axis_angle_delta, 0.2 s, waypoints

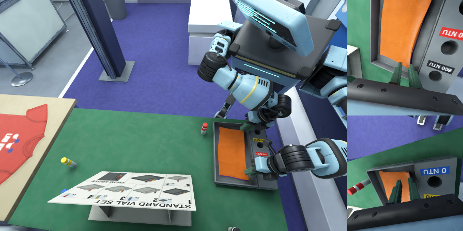R 402 70 55, 16 -30 -94, -46 82 -34, 18. L 592 169 60, 18 -30 -94, -45 82 -35, 18. Base. Camera 899 33 760, -43 -36 -83, -59 81 -4

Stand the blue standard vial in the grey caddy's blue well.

right position: -0.1 -0.8 2.6
left position: 0.0 0.6 3.0; rotation: 0.69 -0.13 0.71 2.8; gripper: 5.2
